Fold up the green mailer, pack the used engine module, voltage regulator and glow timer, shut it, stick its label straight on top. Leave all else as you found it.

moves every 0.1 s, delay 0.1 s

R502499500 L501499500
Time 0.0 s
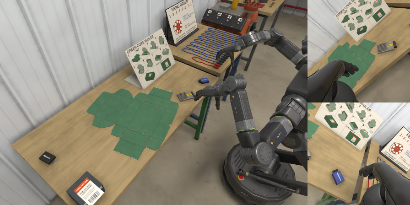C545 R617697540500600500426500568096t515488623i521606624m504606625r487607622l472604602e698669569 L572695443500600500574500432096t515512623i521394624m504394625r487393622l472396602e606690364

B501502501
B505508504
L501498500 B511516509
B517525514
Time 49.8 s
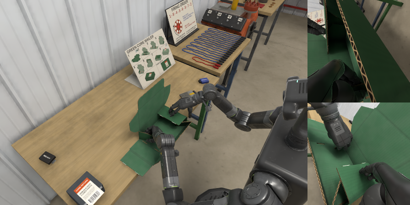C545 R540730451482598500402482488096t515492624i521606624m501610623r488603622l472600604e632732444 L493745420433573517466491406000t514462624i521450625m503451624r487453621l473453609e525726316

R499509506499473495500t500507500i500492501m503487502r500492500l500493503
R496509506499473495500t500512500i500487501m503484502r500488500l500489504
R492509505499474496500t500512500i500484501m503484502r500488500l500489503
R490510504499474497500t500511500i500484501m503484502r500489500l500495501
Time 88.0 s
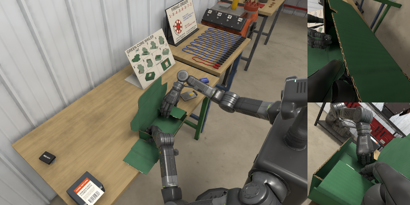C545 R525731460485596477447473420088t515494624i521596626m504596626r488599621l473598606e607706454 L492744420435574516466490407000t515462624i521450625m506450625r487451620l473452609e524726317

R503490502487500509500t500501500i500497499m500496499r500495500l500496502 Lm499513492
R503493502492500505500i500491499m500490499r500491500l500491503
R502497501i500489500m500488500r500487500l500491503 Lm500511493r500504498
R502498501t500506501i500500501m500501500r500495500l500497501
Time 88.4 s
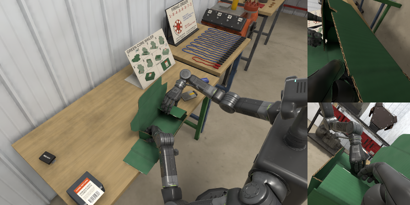C545 R526728461476590463450456425079t515493624i521588625m504587625r487588621l473589609e607706454 L492745420435574516466490407000t515462624i521450625m504451624r489452620l473452609e524726317

R502499501500500500500t501520502i499497501m500502500 Lm501509495r500503498
R502499501499500501500t501522502i499496501m500501500 Lm502505497r501504498
R502500501t501520501i499492500m500496500r500499500l500499500
R501500501t500515499i500493499m500495500r500497500l500497500 Lm502508496r500503499
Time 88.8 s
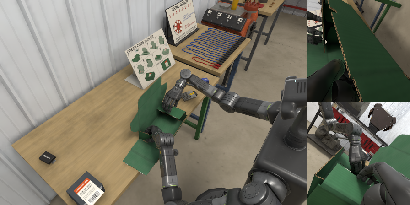C545 R527728461475589462451455426063t516509626i521585626m504589625r487588621l473590609e607706454 L492744419435574516466490406000t515462624i521450626m503450624r489452620l473452609e524726317

R501500501t500513498i500493499m500495500r500496500l500496500
R501499500t500507498m500494500r500493500l500493500 Li498523488m501509495
R501501499503500498500i500493499m500490499r500489500l500489500 Lm500512493r501504498
R500503497509500494500t500502499m500491500r500488500l500488500
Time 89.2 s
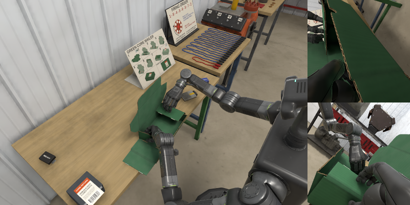C545 R527729462476590463450456425044t516519624i520576625m504580625r487579621l473581609e607706454 L492744419435574516466490406000t515462624i521450626m504451624r488452620l473452609e524726317

R498505495515500490500i500495500r500491500l500491500 Lm501509495
R498507495518500488500t500503499i500495500m500495500r500494500
R499510497515500489500l500497500
R500512498509500492500t500504500i500495500m500495500r500498500 Lm502507496r500503499
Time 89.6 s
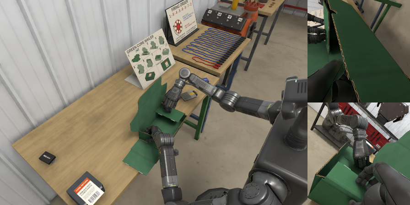C545 R526728461487598482447478418039t516520624i521574625m504576625r487569621l473572609e606704455 L492744419434574516466490406000t515462624i521450625m502451624r488452620l473452609e524725317

Rt500502500i500497500m500496500l500498500
Rt500501500r500499500
Rt499500500r500499500 Lm502509495r501505498
R502511501i500499500
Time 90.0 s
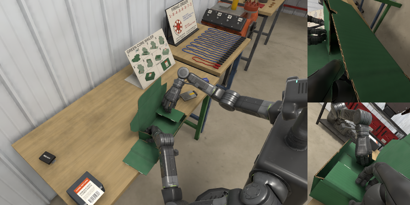C545 R526728461489598484447480418039t516520624i520573625m504575625r487568621l473570609e606703455 L492744419434574516466490406000t515462624i521450626m504450625r488452621l473452609e524725317

R502505501t500498500i500502501m500500501r500504500l499504501
R502502501t500496500i501505501m500503501r500510500l500509500 L500499500499500499500m500511493
Rt500495500i501506500m500504500r500511500l500510500 L499497500497500496500
R501502500i500506500m500504500l500508500 L499497500497500495500m499513493
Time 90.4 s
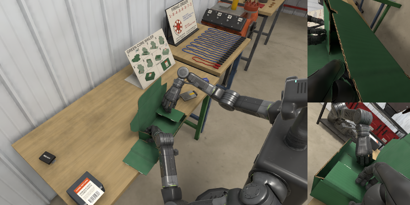C545 R526728461490598485446482418047t515515624i521578625m504578624r487578621l473579609e606703455 L492744420437576514465489407000t516462624i521450625m507451624r488452620l473452609e523725317

Ri500503500l500504500 L500497500m498514491
Rm500503501
Lm500512493
Rm500503502 Lm500510494
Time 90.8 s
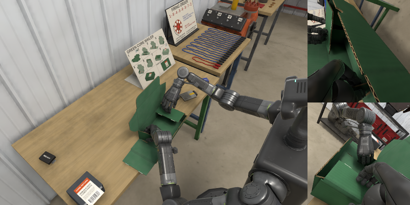C545 R526728462490598485446482418050t515514624i521580625m504579624r487579621l473582609e606703455 L492744420438577514465489407000t515462624i521450625m504451624r488452620l473452609e523724318

Rm500503502 Lm501508495
R501502498501500499500t500498500i500502500m500505502r500502500l500502500 Lm501509495
R499506497506499497500 Lm499513492
R496510496512498494500m500506501r500503500l500502500
